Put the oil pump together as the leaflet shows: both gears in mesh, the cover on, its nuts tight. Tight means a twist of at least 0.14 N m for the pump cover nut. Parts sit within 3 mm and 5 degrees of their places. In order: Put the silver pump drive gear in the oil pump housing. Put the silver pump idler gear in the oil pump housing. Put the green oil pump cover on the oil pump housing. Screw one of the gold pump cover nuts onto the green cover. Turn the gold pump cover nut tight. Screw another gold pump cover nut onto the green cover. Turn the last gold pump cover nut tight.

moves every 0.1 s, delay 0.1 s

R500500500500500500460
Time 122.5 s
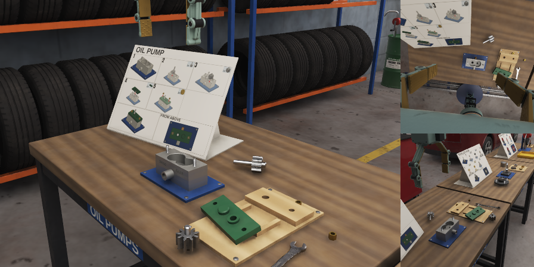C521 R479534495500600500564500424176e421379420

R503504500499502499460
R507509500498504498460
R514517502495508496500
R522525502492512492460
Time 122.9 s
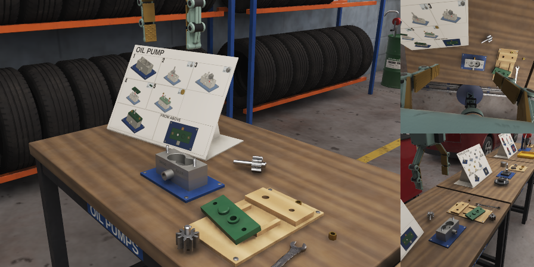C521 R481536495502600498561497421159e422380421

R525529503491516489460
R525530502492517487460
R525528502493517485460
R524527502495516483460
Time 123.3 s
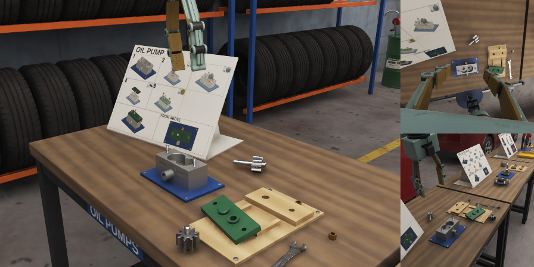C521 R493550496515597483536478409094e428391437

R522526502497515482460
R522524501499514482460
R522525503500513483469
R521526503502512483500
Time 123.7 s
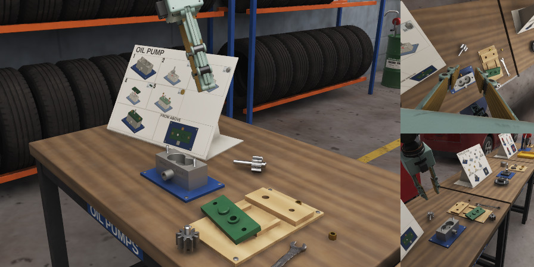C521 R502561496531591474509470405037e431400448

R521526502504511483500
R519527501505509483500
R518529502507508484500
R516531503509508485500
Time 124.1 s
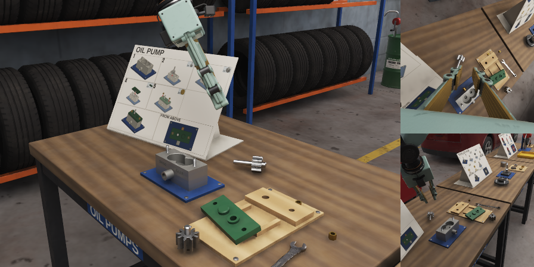C521 R510571497545585474490475404035e432406455

R515534502510507487500
R514536502511506488500
R511537501510505491500
R508537501509503493500
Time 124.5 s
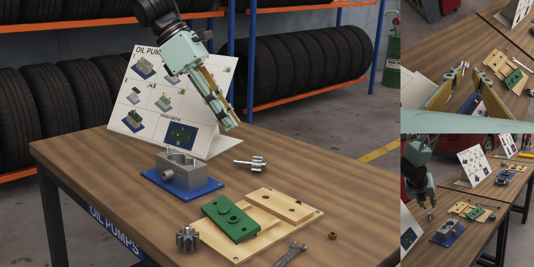C521 R517588498557580480475493403035e438418464

R505534501507501495500
R502531500504500498500
R501523500
R501515500
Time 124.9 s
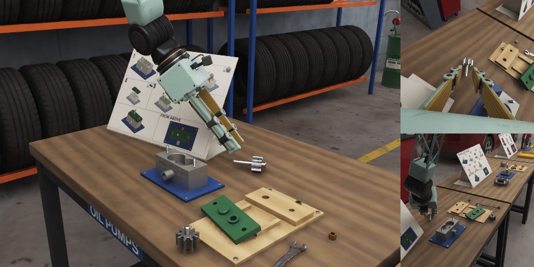C521 R518601498560578483473500404035e441427470

R500507500
hold
hold
R501500500
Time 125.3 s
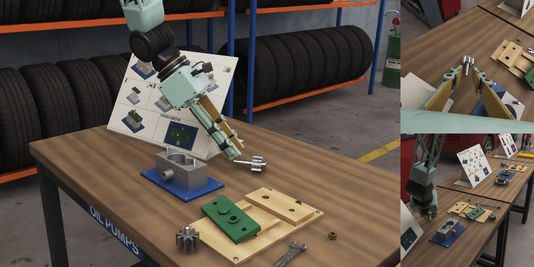C521 R518603498560578484474500404035e442429471

R502502500500500500500
R504505499
R506509499
R509511498
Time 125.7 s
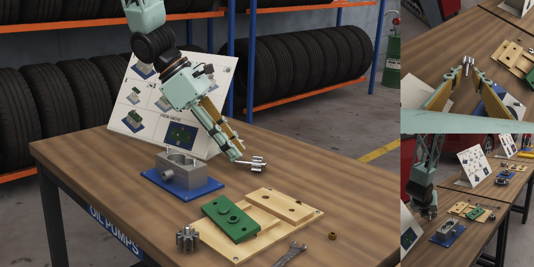C521 R520604498560578484474500404035e443429471

R509511498
R508510497
R506509498
R505507498
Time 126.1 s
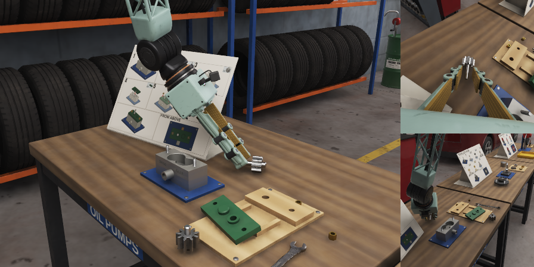C521 R523609497560578483474500404035e447434472

R503504499
R502502499
R501501500
hold
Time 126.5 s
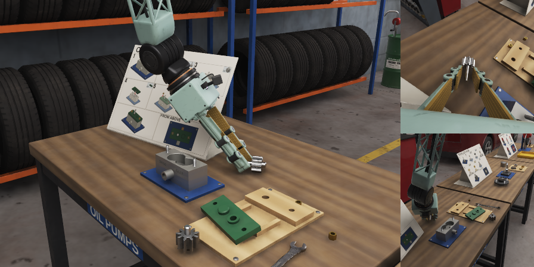C521 R524610497560578484474500404035e448435472

R500500500500500500466
R500500500
hold
hold
hold
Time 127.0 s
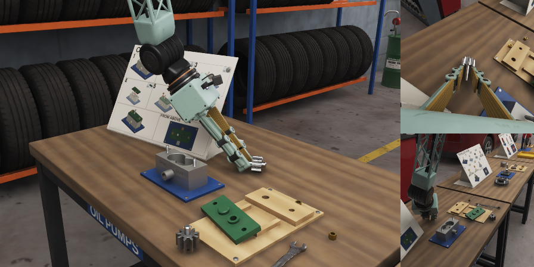C521 R525610497560578484474500404013e448435472

hold
hold
hold
R499491500
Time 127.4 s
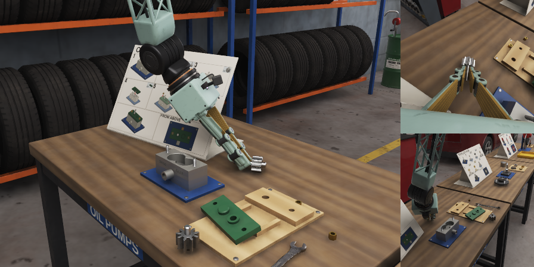C521 R525610497560578484474500404011e448435472

R499483499499501500500
R495479497495504501500
R491481496490507503500
R487483496487509505500
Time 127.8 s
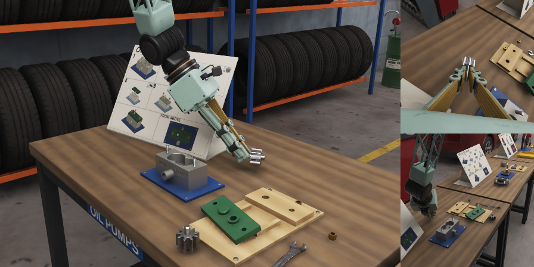C521 R523603496557579476469494405011e445431471

R485484495486510508500
R484486494486510512500
R482487493486511516500
R481488493488511520500
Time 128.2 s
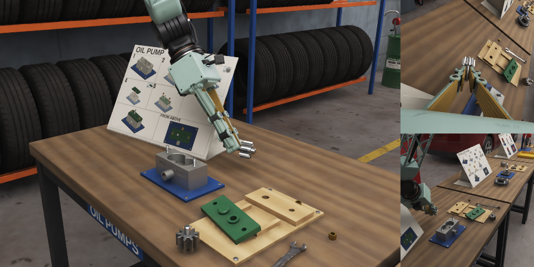C521 R517597493542579456460473412011e444433472

R480488493490511525500
R480488492494512530500
R480489493499511533500
R480489493504510535500
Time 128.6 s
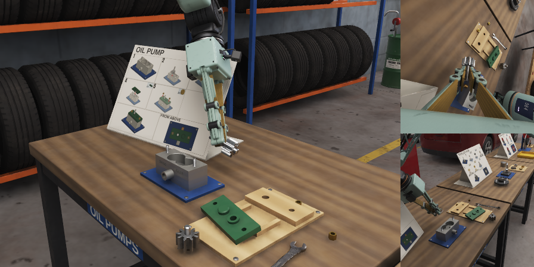C521 R507591490499582443464447423011e456440469

R479489493510509536500
R479489493517509536500
R479487493522509535500
R479486493528508532500
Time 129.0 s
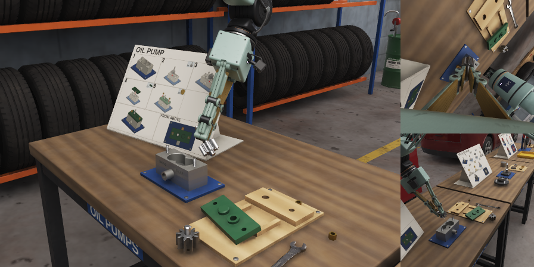C521 R498586487453580463483451415011e473442456

R479487494531508528500
R480488493531507522500
R483490494527506517500
R485491495522505512500
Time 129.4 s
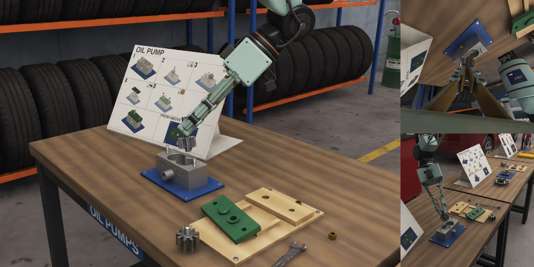C521 R490582485429570496487482403011e483438442

R489494496516504507500
R493499497509502504500
R497502498
R499502500
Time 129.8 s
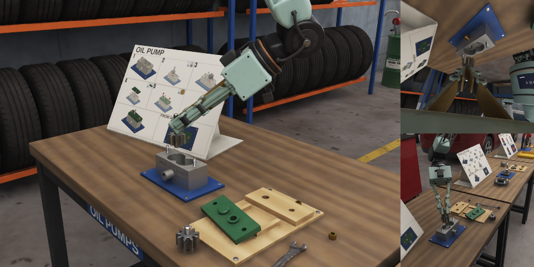C521 R486581483423563514483500402011e488436432

hold
hold
R500500500501500500500
hold
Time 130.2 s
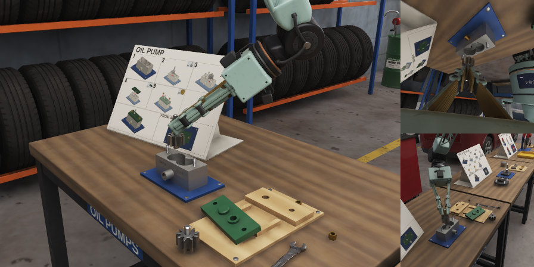C521 R486581484423562513483499401011e488437432

hold
hold
R499500500500498499500
R499502500500497498500
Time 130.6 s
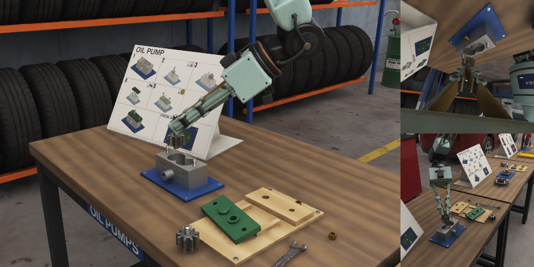C521 R486582483423563513484500401011e488437432

R499503500
R500504500499499499500
R500505500
R500505500
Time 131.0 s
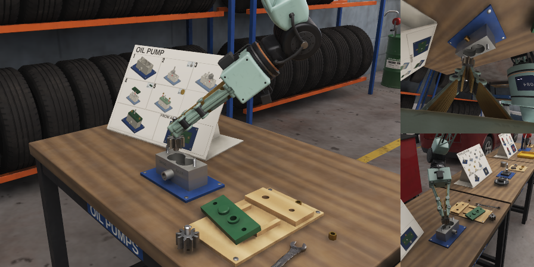C521 R485583484424564511486500401011e488437433

R500505499
R500505499
R500505500
R501505500
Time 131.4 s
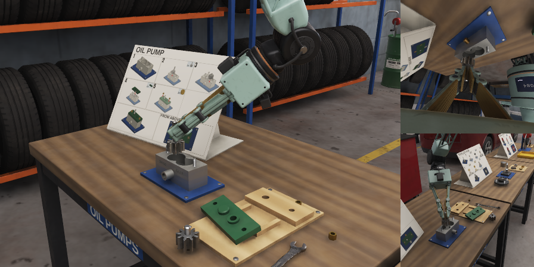C521 R485586483424564511486500401011e489439434

R501505500
R500505500
R500505500
R500505500
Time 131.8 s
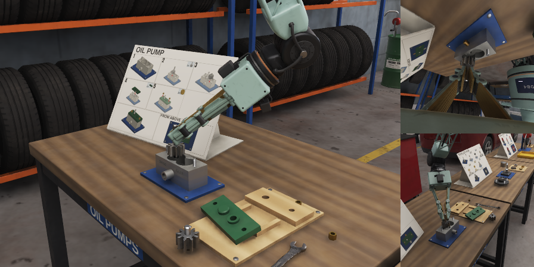C521 R485588484424564510486500401011e489441435

R500505500
R500505500
R500505500
R500505500
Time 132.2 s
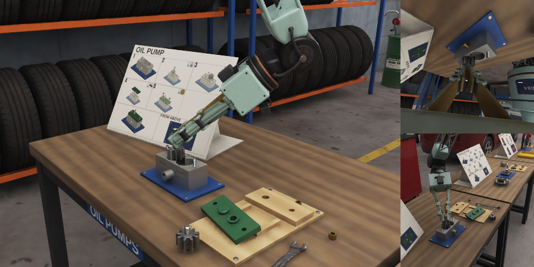C521 R485591484424564511486500401011e490442435

R500505500
R500504500
R500504500
R500505500
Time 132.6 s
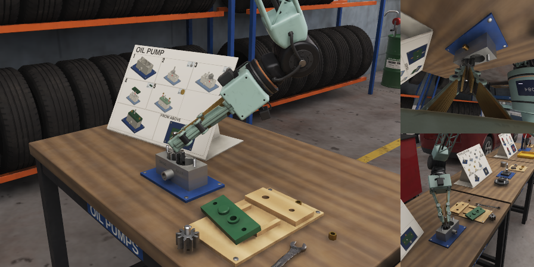C521 R485592484424564511486500401011e491443436

R500505500
R500505500
R501505499
R501505499
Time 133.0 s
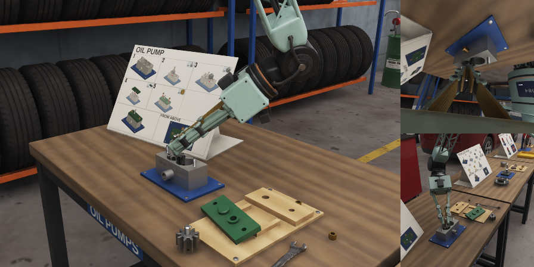C521 R485595484424564511486500401011e492445436

R500505499
R500504500
hold
hold
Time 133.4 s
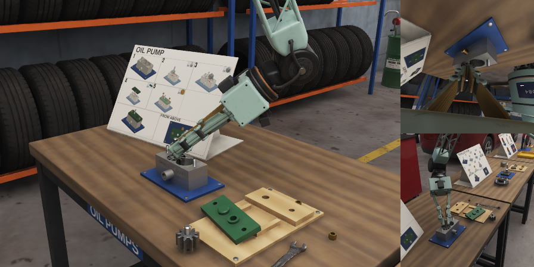C521 R485596484424564511486500401011e492446436

R500500500500500500500
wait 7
R500500500500500500513
hold
hold
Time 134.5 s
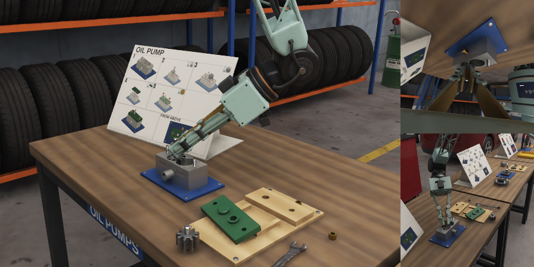C521 R485596484424564511486500401011e492446436

hold
hold
hold
R507495499499500499500
R515490497498500497506
